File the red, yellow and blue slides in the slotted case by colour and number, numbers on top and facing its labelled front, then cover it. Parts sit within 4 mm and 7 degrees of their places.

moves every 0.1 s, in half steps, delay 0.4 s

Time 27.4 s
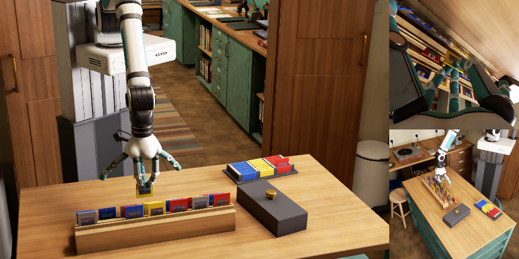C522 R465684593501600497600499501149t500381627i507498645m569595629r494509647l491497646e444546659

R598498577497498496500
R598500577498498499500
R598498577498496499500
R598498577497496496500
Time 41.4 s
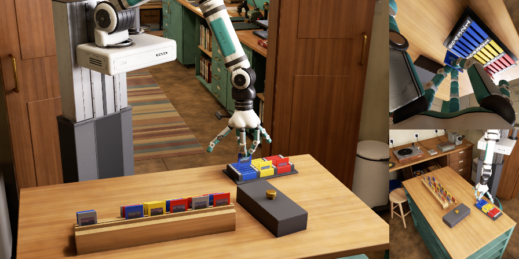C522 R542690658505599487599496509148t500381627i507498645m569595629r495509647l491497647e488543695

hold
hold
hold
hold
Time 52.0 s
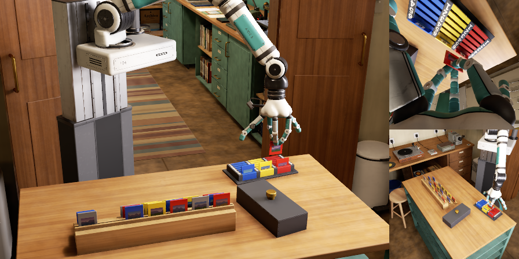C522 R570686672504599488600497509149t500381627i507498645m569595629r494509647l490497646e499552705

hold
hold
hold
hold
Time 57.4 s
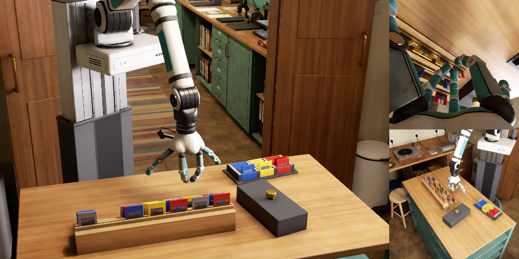C522 R491691613503600498600497500152t500381627i514496647m569595629r490513647l485495646e460546666

R465536476
R488540494
R499530502
R501516503
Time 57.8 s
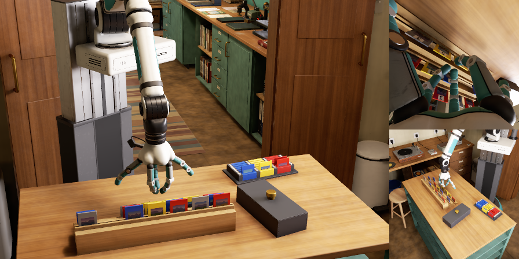C522 R470693597501600500600499498152t500381627i514496647m569595629r490513647l485495646e449551658

hold
R499500502
hold
hold
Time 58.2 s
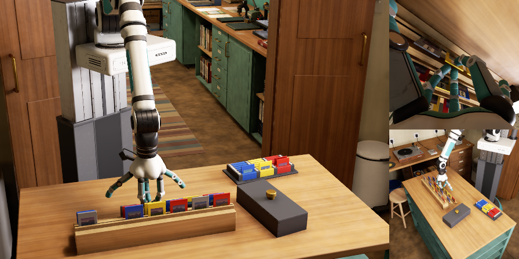C522 R465701594500600500600500497152t500381627i514496647m569595629r490513647l485495646e447558654

hold
hold
R501498503
R502498505
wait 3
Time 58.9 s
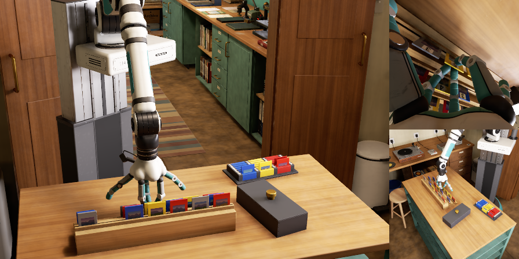C522 R465702594500600500600500497152t500381627i514496647m569595629r490513647l485495646e447559654

Ri497501500r502498500l503501500
hold
Ri496501499r502498500
Ri495501498r501497500l503501500
Ri495501498r502497500l503501500
Ri495501498r502497499
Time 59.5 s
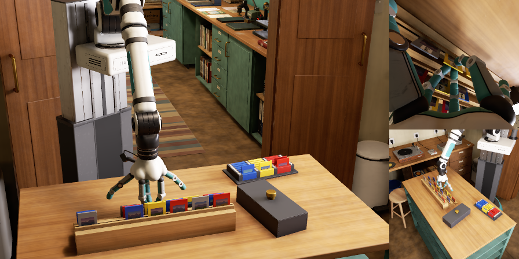C522 R466702594500600500600500497152t500381627i513496647m569595629r491513647l486495647e447559654

Ri495502498r503496498l504501499
Ri495502497r503495498l505502498
Ri494502496
Rr503494497
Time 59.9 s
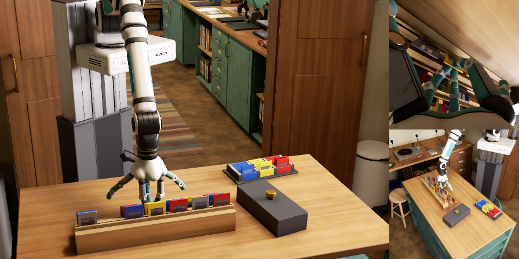C522 R466702594500600500600500497150t500381627i508497645m569595629r493510648l489496647e447559654

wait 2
R499492502
R499482502
R504462505
R515446514
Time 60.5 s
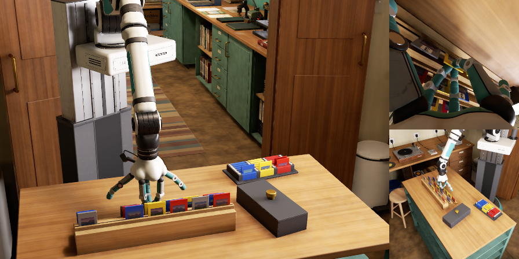C522 R466702594500600500600500497148t500381627i507498645m569595629r494509647l490496647e447559654

R539436533498498499500
R565436553496496498500
R583452567
R592470576498498499500
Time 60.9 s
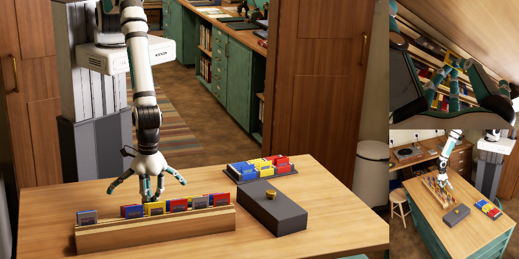C522 R467695595500600500600500497148t500381627i507498645m569595629r494509647l490496647e448552657

R593486577496496498500
R592494576496496498500
R592498576496496498500
R592498576496496498500
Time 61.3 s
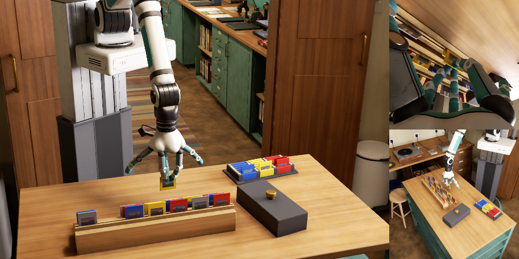C522 R482685607501600498600499499148t500381627i507498645m569595629r494509647l490496647e453543665

R593500577496496498500
R592500576497496496500
R592498576497496496500
R592498576496496498500
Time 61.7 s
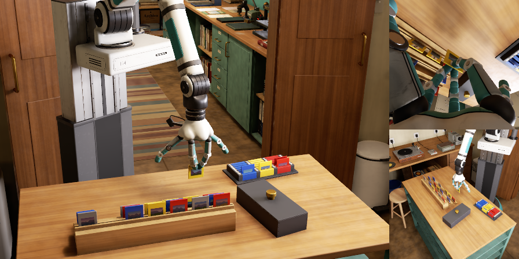C522 R503684624502600494600498502148t500381627i507498645m569595629r494509647l490496647e465538674

R592498576
R591498573498496499500
R591500573497496496500
R588504574497496496500
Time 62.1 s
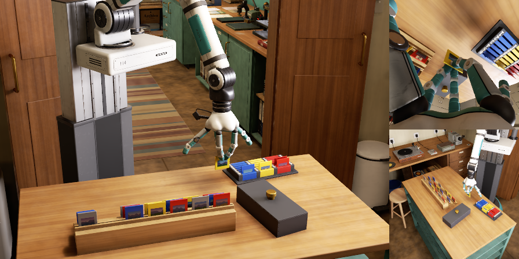C522 R526684643503600491600497505148t500381627i507498645m569595629r494509647l490496647e479538687

R582514569496496498500
R571526559
R544536536499498497500
R517536515
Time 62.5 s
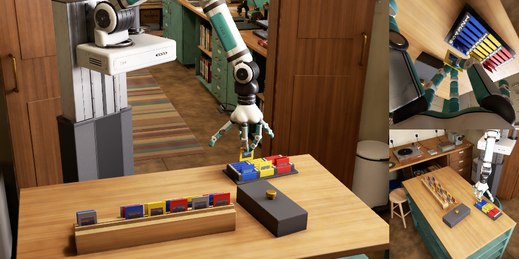C522 R544684658504599489600497508148t500381627i507498645m569595629r494509647l490496647e486541695

R503524504
R497512501
R497504501
hold
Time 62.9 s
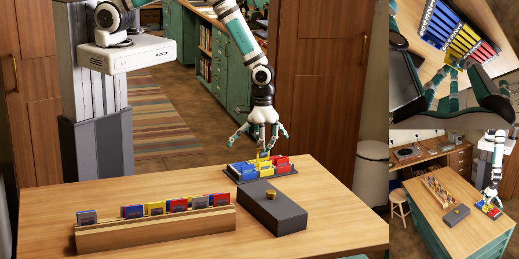C522 R558691669505599487599496510148t500381627i507498645m569595629r494509647l490496647e495548702

hold
hold
hold
R496498498
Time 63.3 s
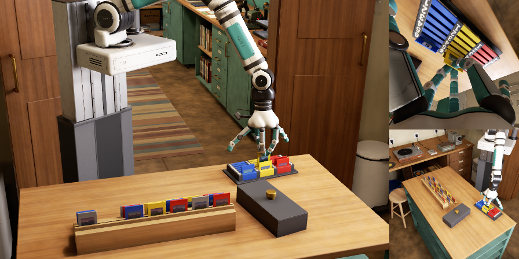C522 R558694669505599487599496510148t500381627i507498645m569595629r494509647l490496647e497551702

R495498497
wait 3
R499502497
R498508495500498500500
R497512496
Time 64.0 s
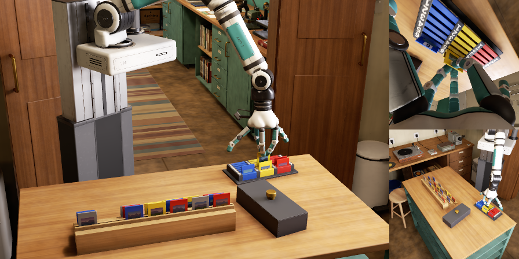C522 R558694669505599487599496510148t500381627i507498645m569595629r494509647l490496647e497551702

R498512499
R497514501
R497512501
R498506499
hold
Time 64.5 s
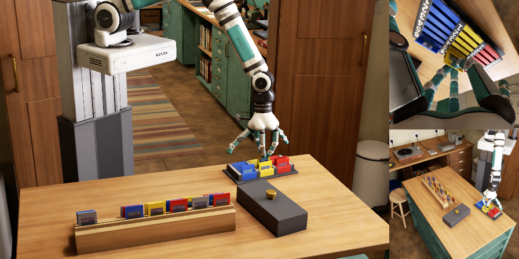C522 R558696668505599488599496510148t500381627i507498645m569595629r494509647l490496647e497553701

hold
hold
R497498501i503499500r498502500l497499500
hold
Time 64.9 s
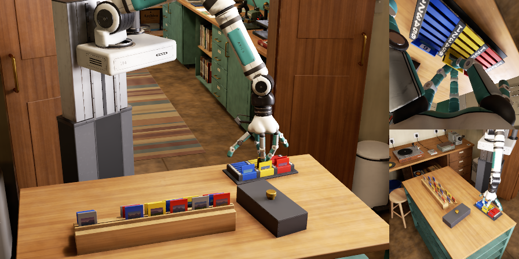C522 R558699668505599488599496511148t500381627i507498645m569595629r494509647l490496647e498555701

Rr498502500
Ri503499500r498503500l497499500
Ri504499501
Ri504499502l498500500
